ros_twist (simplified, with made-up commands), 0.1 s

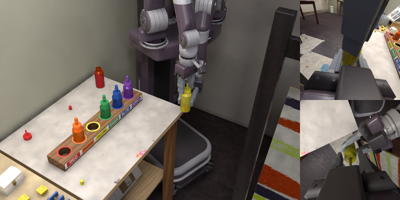R 338 -250 158, 1 0 -100, -7 100 0, 44. L 347 -253 95, 52 -82 -26, -84 -54 0, 42. Base. Camera 1146 -1083 997, -61 49 -62, 63 78 0

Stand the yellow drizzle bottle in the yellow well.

right_twist: {linear: {x: 0.000, y: 0.001, z: 0.000}, angular: {x: -0.07, y: 0.02, z: 0.34}}
right_gripper: {position: 0.044}
left_twist: {linear: {x: 0.000, y: 0.000, z: 0.000}, angular: {x: 0.00, y: 0.00, z: 0.00}}
left_gripper: {position: 0.036}
cmd_vel: {linear: {x: 0.000, y: 0.000}, angular: {z: 0.00}}
